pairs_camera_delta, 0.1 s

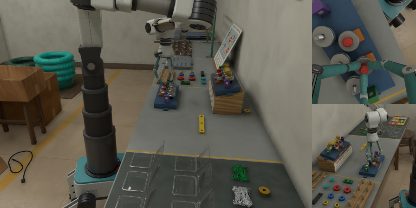R 49 -110 1343, 0 90 43, -41 -39 83, 14, tips 0 -13 199, 11 6 198, -12 6 199. Base. Camera 544, 0 -91 -42

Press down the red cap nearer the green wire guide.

position x=+1 y=-4 z=-4 grip=+2 thumb thumb_x=+0 thumb_y=-1 thumb_z=-1 index index_x=+1 index_y=+1 index_z=+0 middle middle_x=-1 middle_y=+1 middle_z=+0 | base forward=+0 left=+0 turn_left=+0.0
